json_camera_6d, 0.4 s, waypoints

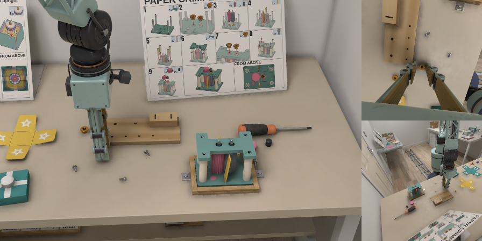R -200 65 1247, 0 78 63, 5 63 -78, 35. Base. Camera 869, 0 -77 -63
{"arm": {"position": [-0.200, 0.065, 1.247], "rotation": [0.999, -0.032, 0.035, 0.047, 0.629, -0.776], "gripper": 0.035}, "base": [0.000, 0.000, 0.000]}

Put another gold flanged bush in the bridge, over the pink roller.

{"arm": {"position": [-0.200, 0.065, 1.247], "rotation": [0.999, -0.032, 0.035, 0.047, 0.628, -0.777], "gripper": 0.013}, "base": [0.000, 0.000, 0.000]}
